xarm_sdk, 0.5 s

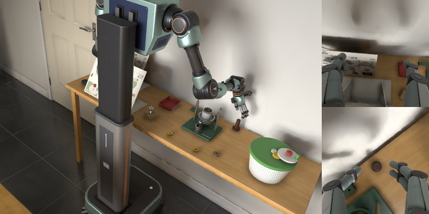R 492 -469 914, 33 -21 -92, -56 -83 -1, 64, tips 0 -41 146, 12 40 147, -12 40 146. L 442 259 1162, 50 2 -87, 5 -100 0, 126, tips 0 75 145, 12 -74 147, -12 -74 147. Base. Camera -1003 -882 1862, 69 46 -55, 61 -79 10
right.set_servo_cartesian([491.7, -469.5, 914.1, -179.5, -22.9, -34.6])
right.set_gripper_position(434)
right.move_thumb(0.0, -41.4, 145.8)
right.move_index(11.5, 39.8, 146.7)
right.move_middle(-11.5, 40.2, 146.4)
left.set_servo_cartesian([442.2, 259.3, 1161.7, -179.9, -29.8, 2.6])
left.set_gripper_position(850)
left.move_thumb(0.0, 75.1, 145.4)
left.move_index(11.5, -74.1, 146.5)
left.move_middle(-11.5, -74.1, 146.5)
base.move(0.0, 0.0, 0.0)

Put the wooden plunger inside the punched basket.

right.set_servo_cartesian([491.4, -469.8, 896.1, -179.4, -22.3, -35.5])
right.set_gripper_position(441)
right.move_thumb(0.0, -41.8, 145.8)
right.move_middle(-11.5, 39.7, 146.4)
left.set_servo_cartesian([440.9, 259.9, 1162.0, -180.0, -29.8, 2.7])
base.move(0.1, -0.1, 0.0)
